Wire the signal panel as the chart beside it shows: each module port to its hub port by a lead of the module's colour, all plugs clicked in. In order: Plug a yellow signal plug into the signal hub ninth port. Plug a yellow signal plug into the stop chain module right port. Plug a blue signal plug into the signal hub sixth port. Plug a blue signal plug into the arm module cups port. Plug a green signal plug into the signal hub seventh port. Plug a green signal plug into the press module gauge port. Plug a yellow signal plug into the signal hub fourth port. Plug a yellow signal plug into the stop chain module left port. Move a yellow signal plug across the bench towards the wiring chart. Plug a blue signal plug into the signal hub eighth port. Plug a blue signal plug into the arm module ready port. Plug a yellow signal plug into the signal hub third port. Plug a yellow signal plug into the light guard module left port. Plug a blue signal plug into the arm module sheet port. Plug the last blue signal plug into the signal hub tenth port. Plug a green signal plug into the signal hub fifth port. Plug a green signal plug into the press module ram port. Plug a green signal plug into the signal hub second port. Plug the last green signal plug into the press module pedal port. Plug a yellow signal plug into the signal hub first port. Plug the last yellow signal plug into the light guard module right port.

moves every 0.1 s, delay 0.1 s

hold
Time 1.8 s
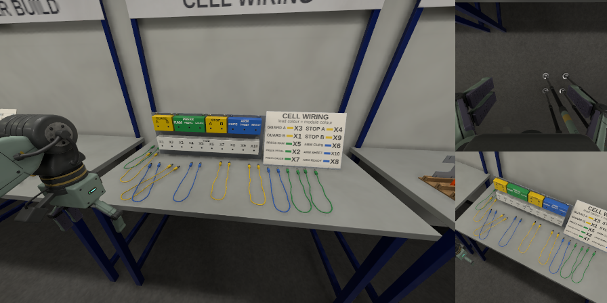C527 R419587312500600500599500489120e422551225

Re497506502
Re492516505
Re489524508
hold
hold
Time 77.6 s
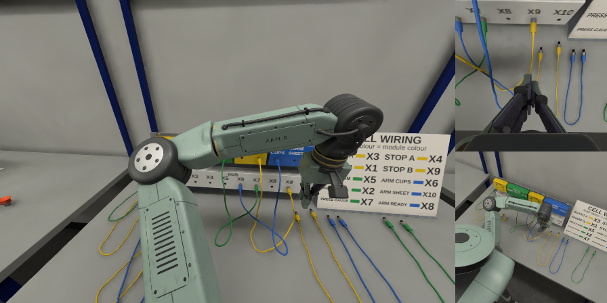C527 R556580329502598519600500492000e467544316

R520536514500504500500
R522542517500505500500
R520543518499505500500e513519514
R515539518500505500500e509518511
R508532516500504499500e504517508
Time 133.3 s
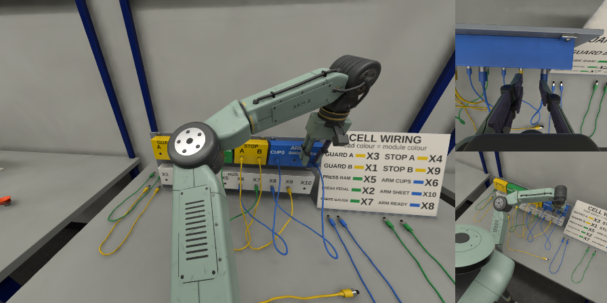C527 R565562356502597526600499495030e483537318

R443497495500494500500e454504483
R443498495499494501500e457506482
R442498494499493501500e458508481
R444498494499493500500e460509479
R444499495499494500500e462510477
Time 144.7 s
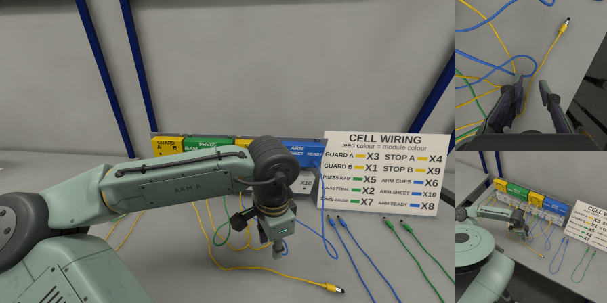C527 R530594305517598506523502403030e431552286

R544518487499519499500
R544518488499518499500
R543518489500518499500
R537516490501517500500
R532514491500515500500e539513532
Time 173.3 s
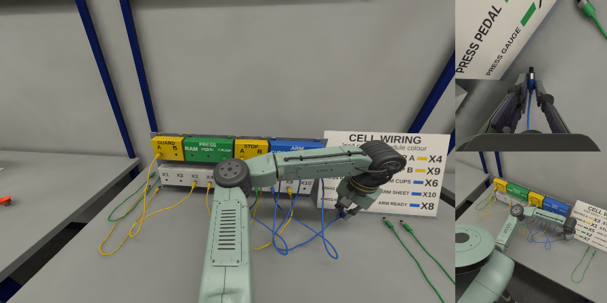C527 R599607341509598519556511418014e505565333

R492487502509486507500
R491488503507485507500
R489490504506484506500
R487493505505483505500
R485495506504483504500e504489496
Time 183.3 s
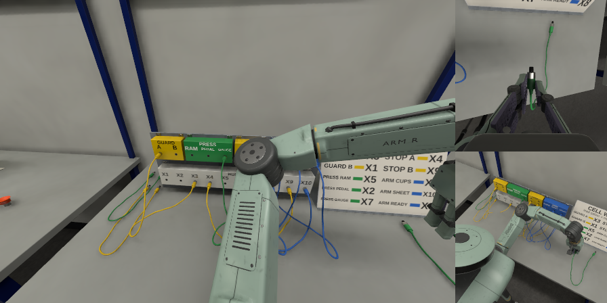C527 R613569301529595507595472483014e518548325

R460468473497499495500
R454474481497499496500
R449480488498499497500
R444488496498499499500e453501500
R442494502499499501500e449504498
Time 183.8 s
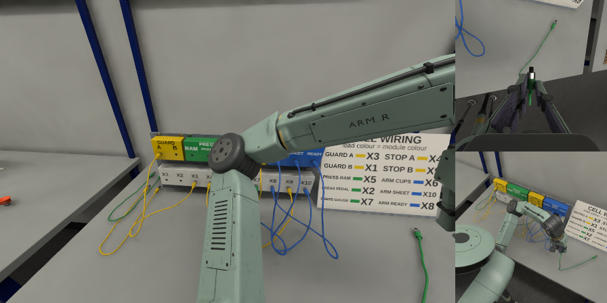C527 R592554289538592504592463487014e503546325

R442496505499499502500
R441498507500499502500
R441498508e446510490
R441498507499499502500e437504480
R442498506499498502500e434503472
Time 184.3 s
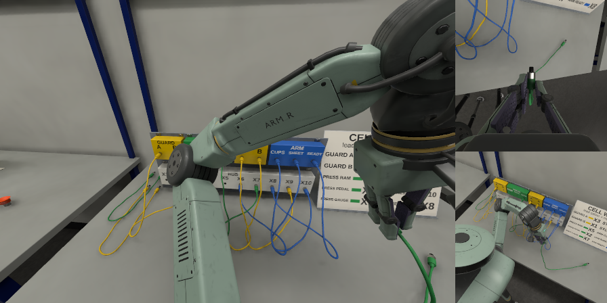C527 R562552291538592505592463488014e476551323

R441499507e436507467
R442499509e438508460
R442499511500499501500e438508452
R444502515e444510448
R446505521501499501500e450512446
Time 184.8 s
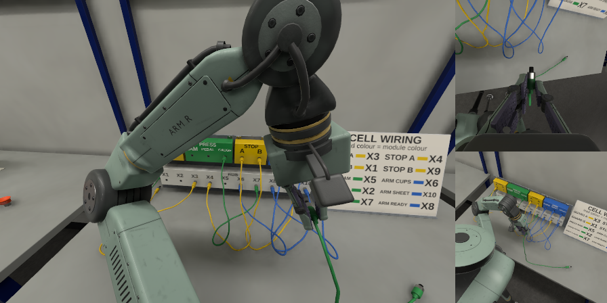C527 R533552295536593505593464490014e444554305

R452509529e460511449
R455512535502500500500e467510450
R461514539503500500500e476506456
R465516543504499500500e483505466
R467517546504499499500e488504473
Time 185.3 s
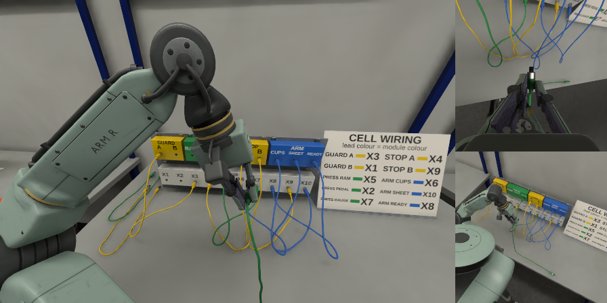C527 R508557310537593507593464490014e424560279

R467518547504499499500e492501478
R468518546503499499500e495502486
R469517545503499499500e497509498
R470519547503499498500e498517508
R474522548502499497500e499522514
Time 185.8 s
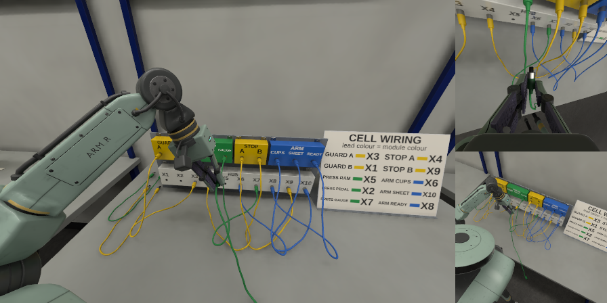C527 R491566333539591512592462489014e420563270

R482527547500499494500e501524518
R491532544498499491500
R506539536498499491500
R519544525500498493500
R528545515502497496500e500528505
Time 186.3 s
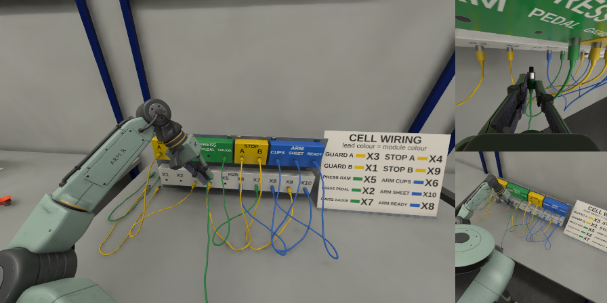C527 R483581355550586511587451491014e420576279

R528540506504497499500
R522529501
R515518500502499501500
R508509501501499501500
R503503500
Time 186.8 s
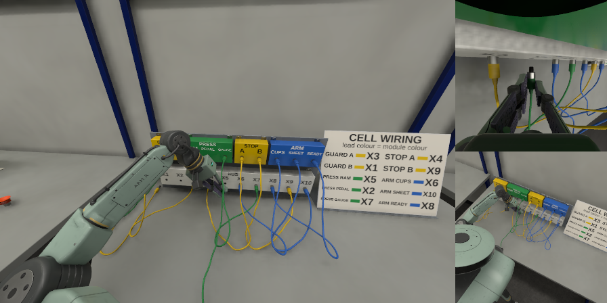C527 R495598359551584516586450492014e420587281

hold
hold
hold
hold
R500499501
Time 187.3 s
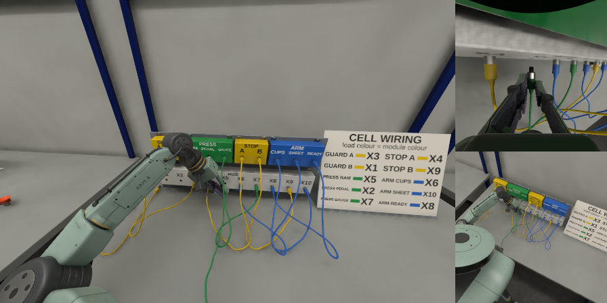C527 R495599359551585517586450492014e420587281

R499499503
R499499504
R500499505
R500499506501499500500
R500500506
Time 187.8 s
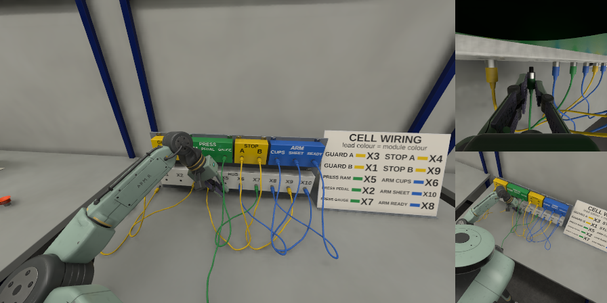C527 R495598360551585517586450492014e421587282

R501500506
R501500506
R501500507
R501499507
R501499508
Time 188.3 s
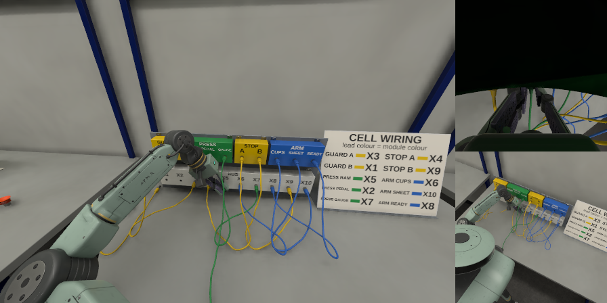C527 R495599363550585517586450493014e422586284

R501499509
R501500509
hold
hold
hold
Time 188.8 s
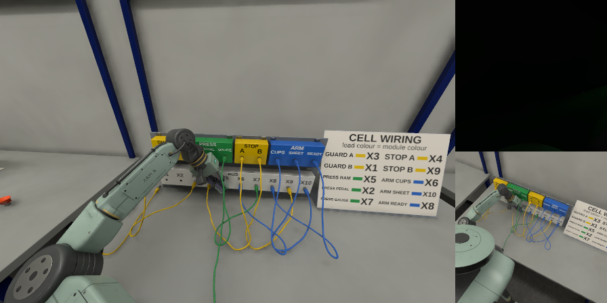C527 R496599365550585516586450492014e423586286

hold
hold
hold
hold
hold
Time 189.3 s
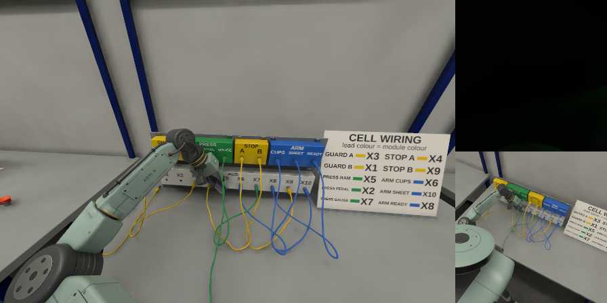C527 R496599365550585516586450492014e423586286

hold
hold
hold
hold
hold
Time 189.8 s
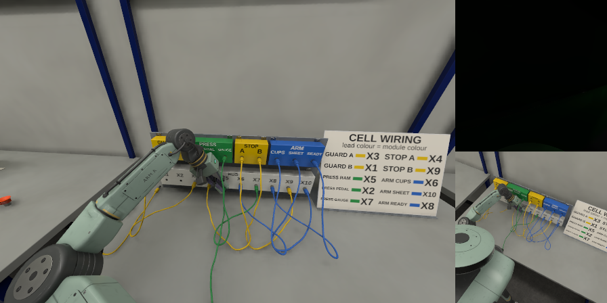C527 R496599365550585516586450492014e423586286

hold
hold
hold
hold
hold
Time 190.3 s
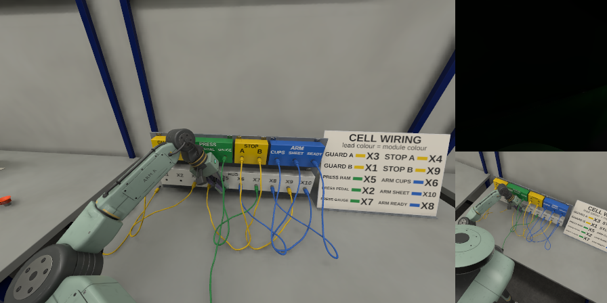C527 R496599365550585516586450492014e423586286

hold
hold
hold
hold
hold
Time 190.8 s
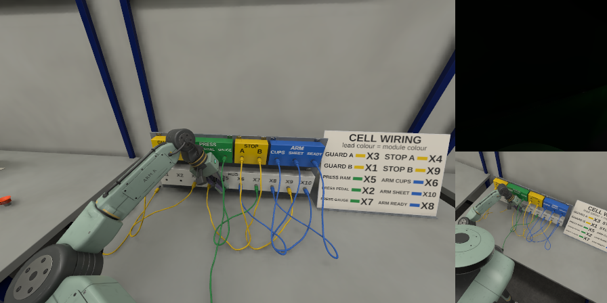C527 R496599365550585516586450492014e423586286

hold
hold
hold
hold
hold
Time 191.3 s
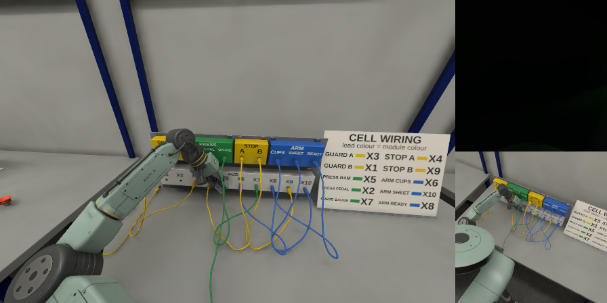C527 R496599365550585516586450492014e423586286

hold
hold
hold
hold
hold
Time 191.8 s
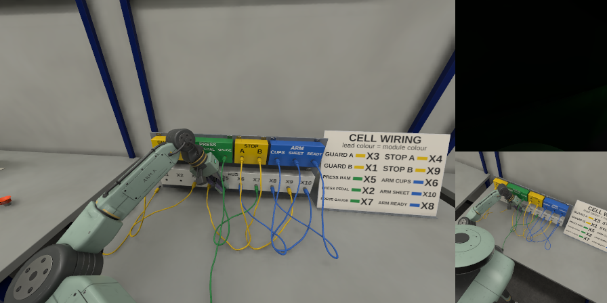C527 R496599365550585516586450492014e423586286

hold
hold
hold
hold
hold
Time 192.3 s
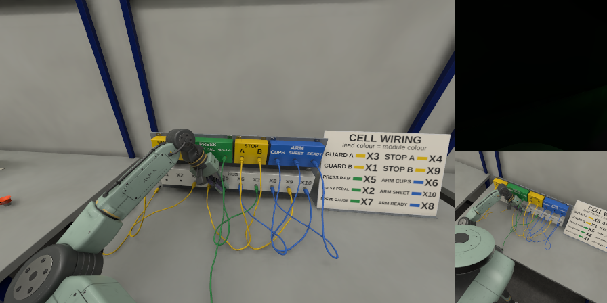C527 R496599365550585516586450492014e423586286

hold
hold
hold
hold
hold
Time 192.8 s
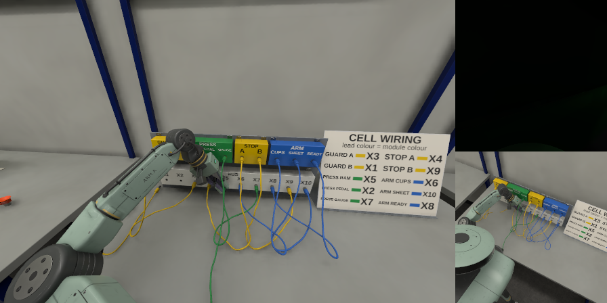C527 R496599365550585516586450492014e423586286

hold
hold
hold
R500500503
R500500502501499499516
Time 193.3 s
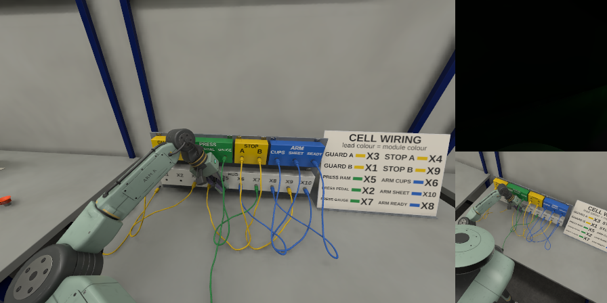C527 R496599365550585516586450492014e423586286

R500500501
hold
R500499499501500500500
hold
R500500500
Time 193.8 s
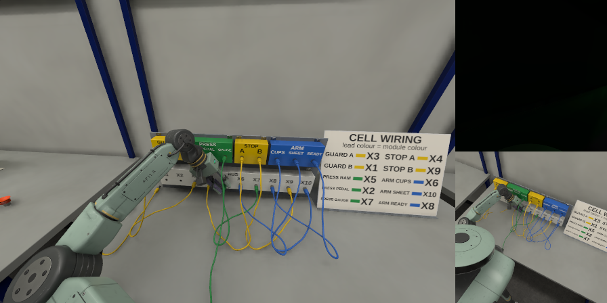C527 R496598365551584517586450493030e422587285

R500500500
R496494499
R492488496499500501500
R486483489498500502500e496483491
R481480482496499503500e495480488
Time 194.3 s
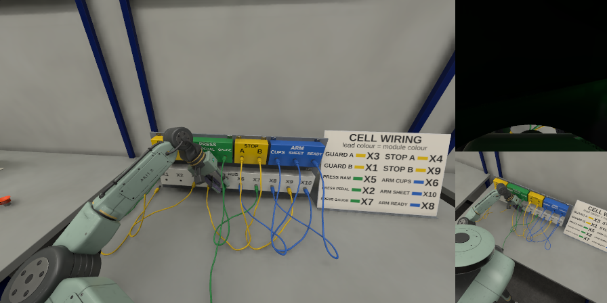C527 R494596365550585517586450493030e422585285

R475478475494498505500e494478484
R472478469492498507500e495479484
R473482462490497508500e494474477
R477488455489497510500e494463466
R487499450489498511500e495466464
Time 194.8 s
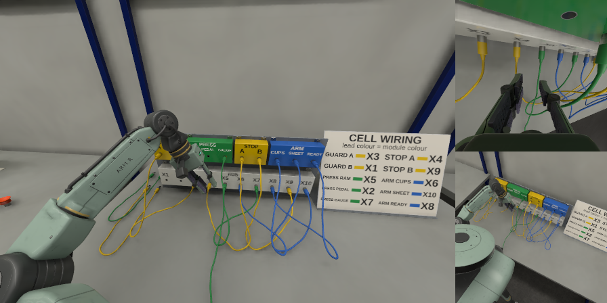C527 R482586351541591509591458501030e419574275

R497509449489498511494e497478471
R506517450490498511500e497489477
R511522450490498511500e498491480
R513523451489499510500e499491484
R514524452488499509500e500491488
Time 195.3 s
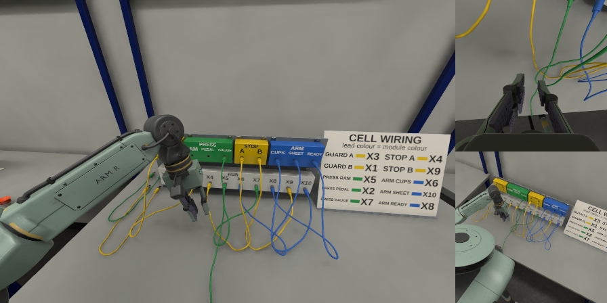C527 R481590325523597494597478511024e417563260

R515523453487499507500e501491491
R515523453485498507500
R514521456485497506500
R512518463487498504500
R509514472489498503500
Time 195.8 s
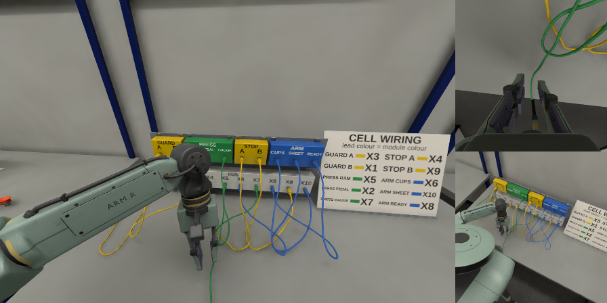C527 R488602301510596473598494517024e418559256

R506509482493499502500
R504504492496499501500
hold
R500500500
hold
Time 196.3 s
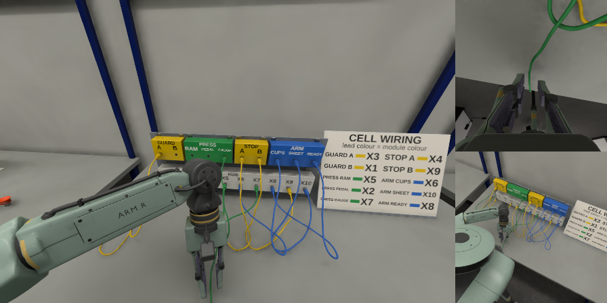C527 R491606293508592463598500520024e418558257

hold
R500504497
R500508494
R500512492
R500513492e498504493
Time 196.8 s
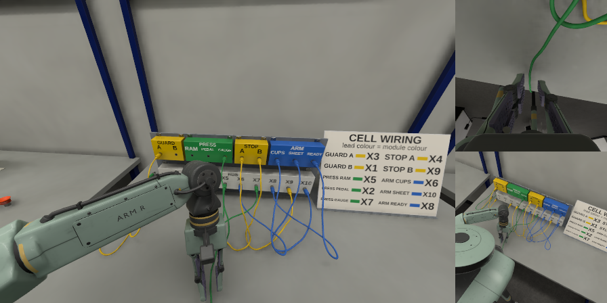C527 R491608292508592462598500520024e418559256

R500512493499500500500e498503495
R500510494e498503496
R501508496
R501507497
hold
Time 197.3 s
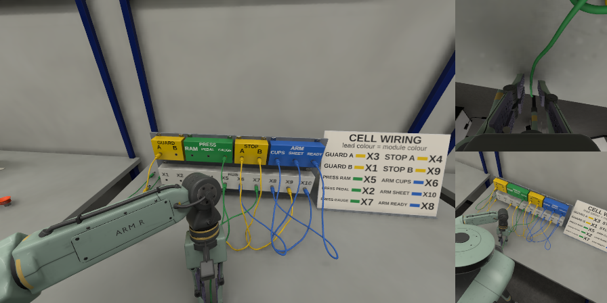C527 R491614288508592462598500520024e417561254

hold
hold
R500500500500500500476
hold
hold
hold
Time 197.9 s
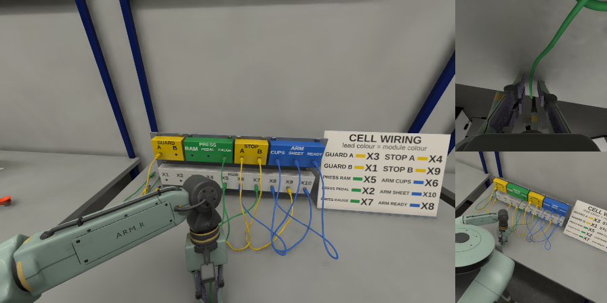C527 R491615288508592462598500520020e417561254

hold
hold
hold
hold
hold
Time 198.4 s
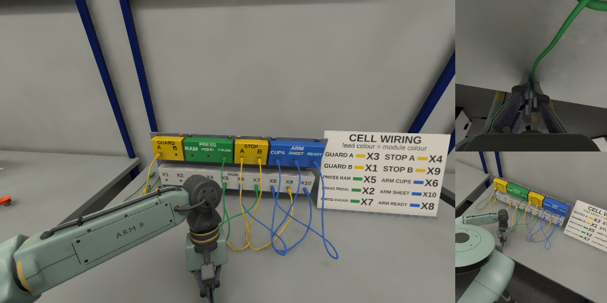C527 R491615288508592462598500520004e417561254

hold
R499496501501500500500
R498492503502501500500
R497484505504503501500
R495476507505505501500
R494470509506507501500
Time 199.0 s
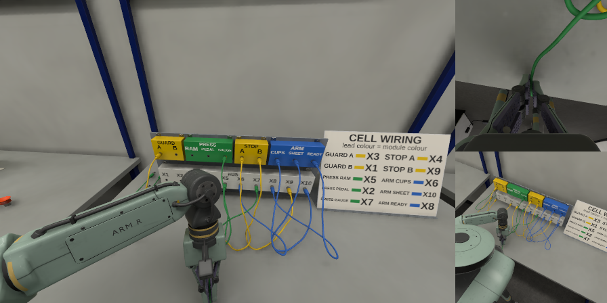C527 R491610289506594465599500517004e417560253

R493469510507508501500
R492469511507509501500e503490499
R491470512507510502500
R490473512506509502500
R490475512506510501500
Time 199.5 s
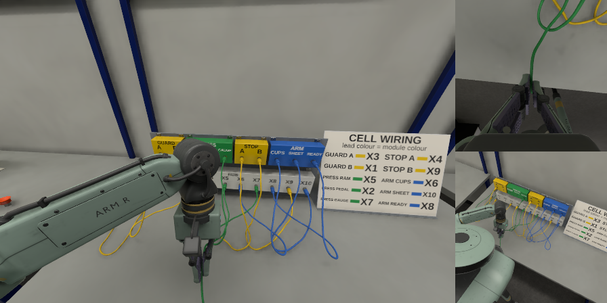C527 R486594295500597477600500502004e418556253

R489476512506510501500e503491497
R489477512506510501500e505484491
R489478512506510501500e505487493
R489479512506511501500e504490494
R490480513505511501500e505488494
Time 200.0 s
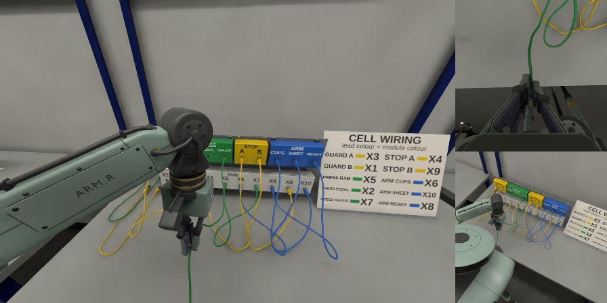C527 R481582301496599488599502484004e420551251

R490480513505510501500e503492497
R490481513505510501500e501497502
R491482514505511500500e502496501
R493483514505511500500e502496501
R493483514506510501500e503494499
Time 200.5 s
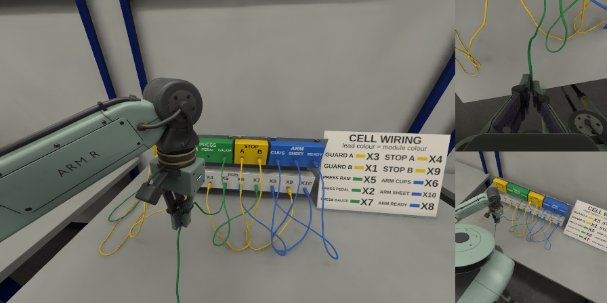C527 R476572308494600498594505466004e422548250

R493483515506511501500e502496502
R493484515505511501500
R494485515504511501500
R495485515505511501500e501500508
R496485515505510500500e501499505
